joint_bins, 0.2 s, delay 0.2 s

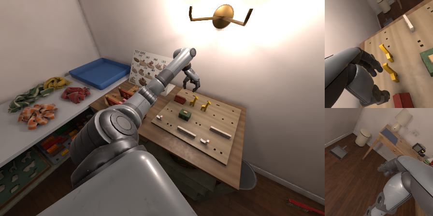R joints 82 120 -67 119 -101 95 -95, 421 -437 341, 0 0 -100, 36 -93 0, 96, tips 17 -13 122, 29 106 123, 6 107 125, -18 107 121. L joints 41 47 0 66 69 -94 -56, 634 437 162, -4 8 -100, -55 83 9, 44, tips 17 -16 123, 26 -77 125, 6 -77 125, -13 -40 67. Torso joints 657. Base. Head 52 46. Camera 100 63 613, 43 55 -72, 78 -62 0

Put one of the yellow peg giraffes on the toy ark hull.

128 128 128 128 128 128 128 255 128 128 128 128 128 128 128 128 128 128 128 128 129 122 124 123 127 133 125 117 128 128 128 128 128 128 128 128 128 128 128 128 128 128 128 128 128 128
